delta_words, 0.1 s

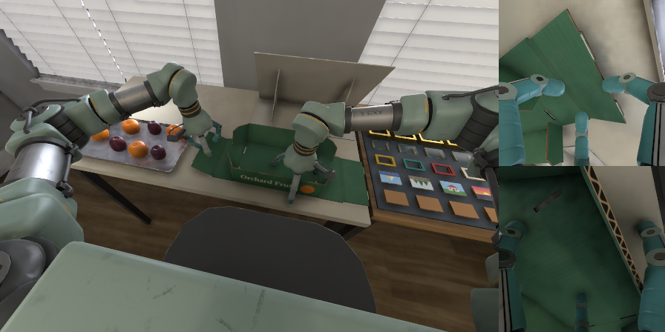R 145 511 328, 0 100 2, -96 1 -28, 142, tips 0 -83 146, 71 41 147, -71 41 147. L -142 485 438, 16 99 -3, -96 16 22, 51, tips 0 37 137, 28 -16 133, -27 -16 132. Base. Head 12 54. Camera 525, 0 81 59, 100 0 0

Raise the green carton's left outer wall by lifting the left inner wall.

R down 20 away 1 tipnear 1 close 9t500517504i484495505m509491504 L right 12 up 14 near 2 tipnear 1 cw 1 tipright 1 close 12t500482493i500500500m500500500 B500500500 E500500
